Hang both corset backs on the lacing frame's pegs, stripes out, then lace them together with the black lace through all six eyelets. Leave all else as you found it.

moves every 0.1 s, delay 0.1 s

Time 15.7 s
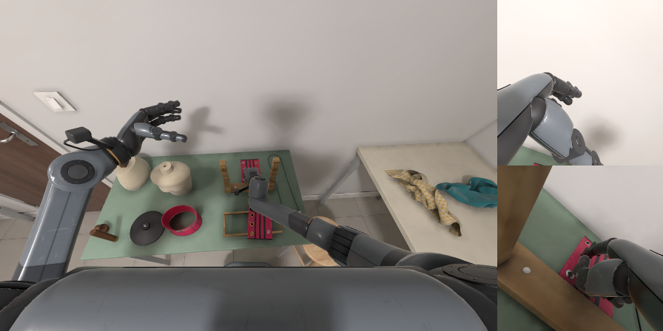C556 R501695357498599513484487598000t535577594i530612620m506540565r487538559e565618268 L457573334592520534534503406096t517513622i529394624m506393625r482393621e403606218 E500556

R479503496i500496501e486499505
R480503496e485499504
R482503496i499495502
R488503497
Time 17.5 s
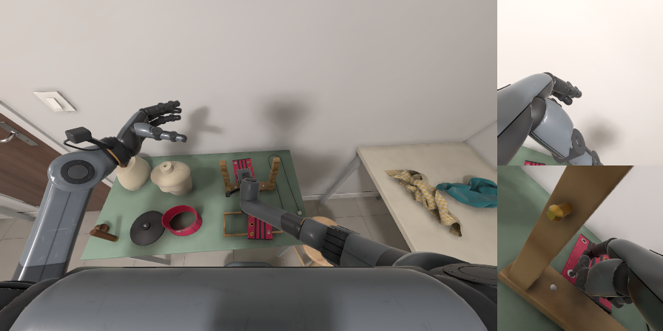C556 R495691354498599513483487598000t535577594i529602623m506540565r487538559e566619265 L457574334592520534534503406096t517513622i529394624m506393625r482393621e404606217 E500556

R517478469501501500500i501507498e532503476 L500499499
R519482461503501500500i501507498
R518490455505501500500 L500500499
R517496452506502501500
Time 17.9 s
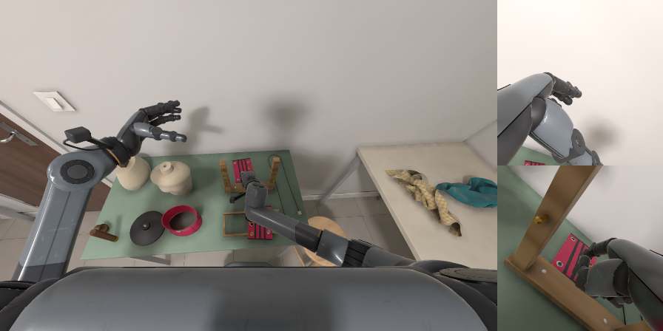C556 R503682340498599516484484597000t535577594i529609621m506540565r487538559e579620252 L457573334592520534534503406096t517513622i529394624m506393625r482393621e403606217 E500556

R515499451506502501500e523498458
R515500451507502500500e522494460
R516500450507502500500e521492460
R515500450507502501500e520489462
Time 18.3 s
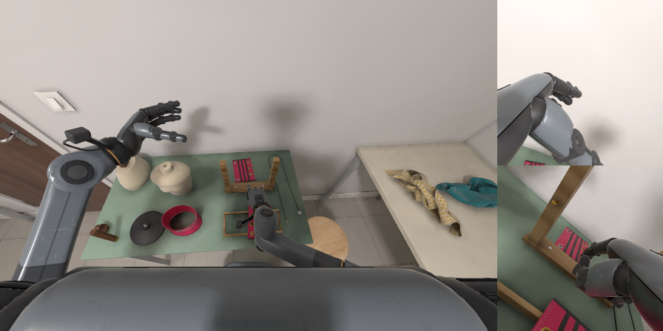C556 R509681320497597525487474596000t535577594i530610620m506540565r487538559e588618235 L457574334592520534534503406096t517513622i529394624m506393625r482393621e404607217 E500556

R515500451507502501500e519487465
R515500451506502501500e518485469
R515500451506502501500e517485472
R514501453507502501500e515485476
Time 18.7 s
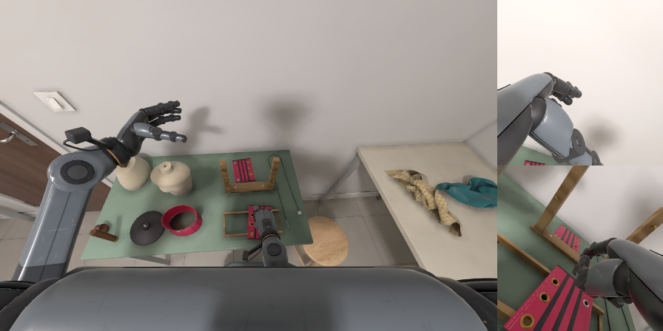C556 R516680299497594534490465593000t535577594i530610620m506540565r487538559e596612221 L457574334592520534534503406096t517513622i529394624m506393625r482393621e403607217 E500556

R511501462506501501500
R508500473
R504500486501501500500
hold
